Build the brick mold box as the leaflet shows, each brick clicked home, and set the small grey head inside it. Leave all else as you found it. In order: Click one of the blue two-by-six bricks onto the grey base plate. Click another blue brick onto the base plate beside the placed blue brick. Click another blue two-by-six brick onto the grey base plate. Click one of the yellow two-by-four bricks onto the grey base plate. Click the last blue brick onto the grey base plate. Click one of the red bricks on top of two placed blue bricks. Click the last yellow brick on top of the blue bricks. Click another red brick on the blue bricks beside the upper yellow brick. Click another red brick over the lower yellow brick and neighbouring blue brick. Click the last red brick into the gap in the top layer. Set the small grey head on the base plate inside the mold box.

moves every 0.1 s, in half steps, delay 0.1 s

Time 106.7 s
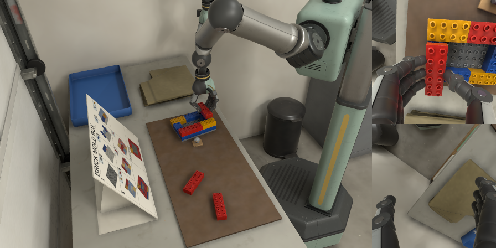C539 R518677621500600500447500415126t500425645i523574647m500574647r477574647e591590642 L508717538502600499408501460025t500524644i523480647m500481646r477481646e524595485

L504512499
L502510501
L502508501
L505510497
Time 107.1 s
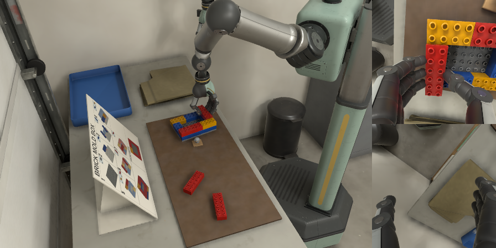C539 R518677621500600500447500415126t500425645i523574647m500574647r477574647e591590642 L508719538502600499408502460025t500523644i523480647m500481646r477481646e523596486

L505512497
L505508497
L503502499
hold
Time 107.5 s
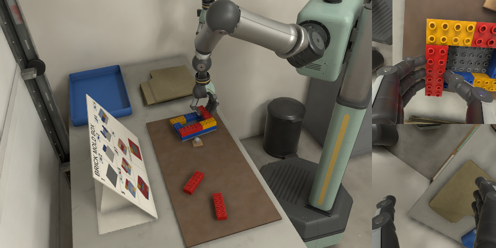C539 R518677621500600500447500415126t500425645i523574647m500574647r477574647e591590642 L508720538502600499408502460025t500523644i523480647m500481646r477481646e523596486

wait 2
L504500499t500483494i500510497m500509497r500510497
Lt500499500i500501500m500501500r500501500
L503498499t500501500i500499500m500499500r500499500
hold
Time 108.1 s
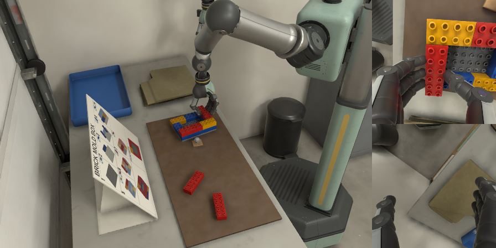C539 R518677621500600500447500415126t500425645i523574647m500574647r477574647e591590642 L508719538502600499408502460029t500526644i523478647m500479647r477479647e523596486

Lt500500499i500499500m500499500r500499500
L504494501t500501500
L502482501t500504500i500495500m500495500r500495500
L498470499t500510501i500490500m500490500r500489500
L484470491505498497500t500511501i500490500m500490500r500489500
